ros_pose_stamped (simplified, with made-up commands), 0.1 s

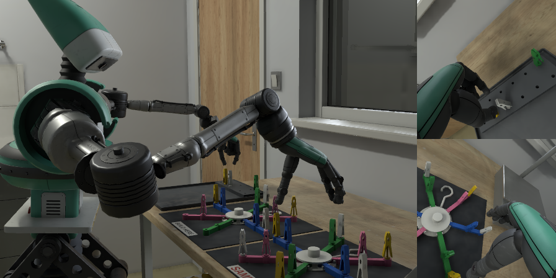R 524 -285 187, 0 0 -100, 100 0 0, 96, tips 15 -12 123, 21 106 124, 4 106 125, -13 107 122, -28 104 102. L 519 583 114, 0 0 -100, -98 -18 0, 13, tips 15 -27 124, 15 -67 126, 7 -43 74, -10 -40 66, -21 -39 59. Base. Camera 187 -1243 441, 14 98 -13, 99 -14 -2
right_pose: {position: {x: 0.5240, y: -0.2850, z: 0.1865}, orientation: {x: -0.707, y: -0.707, z: 0.001, w: 0.001}}
right_gripper: {position: 0.0960}
right_thumb: {thumb_x: 0.0149, thumb_y: -0.0120, thumb_z: 0.1231}
right_index: {index_x: 0.0211, index_y: 0.1056, index_z: 0.1242}
right_middle: {middle_x: 0.0039, middle_y: 0.1063, middle_z: 0.1253}
right_ring: {ring_x: -0.0125, ring_y: 0.1067, ring_z: 0.1216}
right_little: {little_x: -0.0282, little_y: 0.1044, little_z: 0.1022}
left_pose: {position: {x: 0.5193, y: 0.5834, z: 0.1141}, orientation: {x: 0.769, y: -0.640, z: 0.000, w: 0.001}}
left_gripper: {position: 0.0129}
left_thumb: {thumb_x: 0.0150, thumb_y: -0.0271, thumb_z: 0.1243}
left_index: {index_x: 0.0148, index_y: -0.0667, index_z: 0.1256}
left_middle: {middle_x: 0.0067, middle_y: -0.0433, middle_z: 0.0742}
left_ring: {ring_x: -0.0097, ring_y: -0.0402, ring_z: 0.0660}
left_little: {little_x: -0.0213, little_y: -0.0387, little_z: 0.0593}
base: {forward: 0.0000, left: 0.0000, turn_left: 0.000}

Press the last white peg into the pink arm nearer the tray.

right_pose: {position: {x: 0.5239, y: -0.2849, z: 0.1866}, orientation: {x: -0.707, y: -0.707, z: 0.001, w: 0.001}}
left_pose: {position: {x: 0.5198, y: 0.5821, z: 0.1067}, orientation: {x: 0.769, y: -0.639, z: 0.001, w: 0.000}}
left_gripper: {position: 0.0132}
left_thumb: {thumb_x: 0.0150, thumb_y: -0.0263, thumb_z: 0.1243}
left_index: {index_x: 0.0146, index_y: -0.0664, index_z: 0.1256}
left_middle: {middle_x: 0.0066, middle_y: -0.0434, middle_z: 0.0744}
left_ring: {ring_x: -0.0098, ring_y: -0.0401, ring_z: 0.0656}
left_little: {little_x: -0.0210, little_y: -0.0387, little_z: 0.0594}
base: {forward: 0.0001, left: 0.0000, turn_left: 0.000}
